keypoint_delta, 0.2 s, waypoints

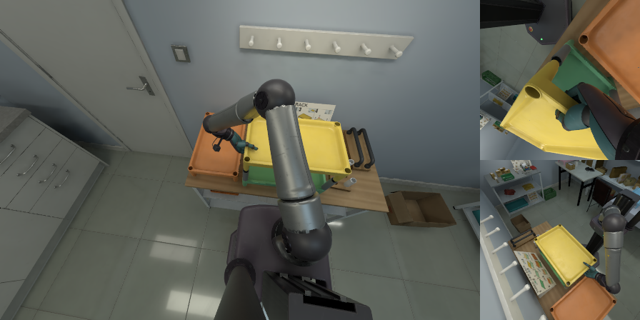R 78 652 423, 99 5 -12, -5 100 -4, 0, tips 16 49 120, 20 62 125, 4 62 124, -12 62 121, -27 61 110. Base. Camera 958, 0 88 48, 100 0 0

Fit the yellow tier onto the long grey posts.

R499512500499494500500494500t503523487i499478491m500489495r501494498l500497500
